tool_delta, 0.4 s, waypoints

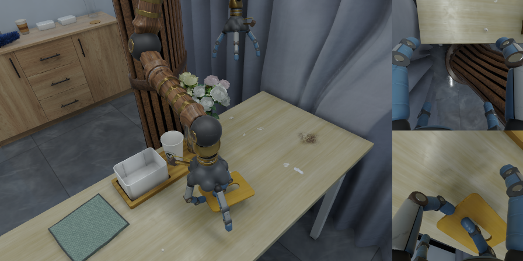R -2 728 539, 0 100 -1, 89 1 46, 25, tips 0 -21 162, 117 0 176, 0 24 163, -117 0 177. L 168 583 1311, 0 96 -29, -11 -29 -95, 195, tips 0 110 179, 110 0 179, 0 -110 179, -110 0 179. Base. Camera 806, -4 63 77, 100 6 0

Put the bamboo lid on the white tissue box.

R565422469499501497485t500507496i498500501m499485489r501500501 L499500500500500500500 B500500500
